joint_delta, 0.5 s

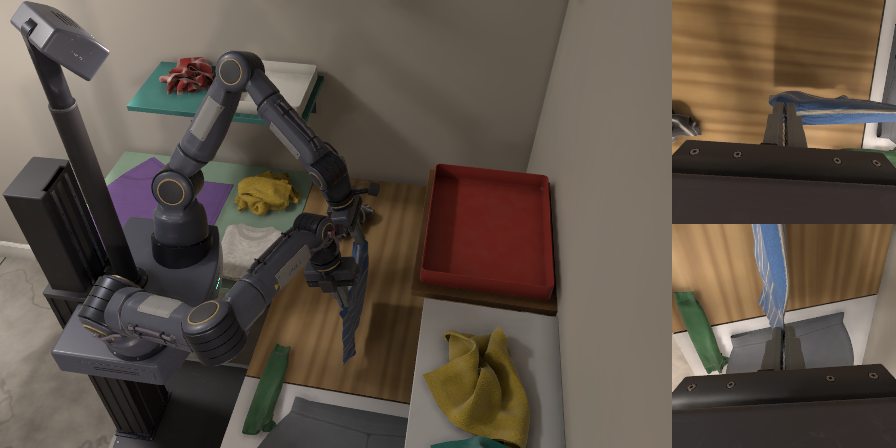R joints 13 60 67 91 -81 82 -19, 528 -39 1029, 27 -2 -96, 96 -5 27, 2. L joints 4 30 19 100 -48 44 38, 536 164 1028, 34 -2 -94, -6 -100 0, 2. Torso joints 568. Base. Camera 681 -927 2154, -13 70 -70, 99 16 -2

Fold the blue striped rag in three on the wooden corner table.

R503521474496470469501502 L494534476495467461523502 B500500500
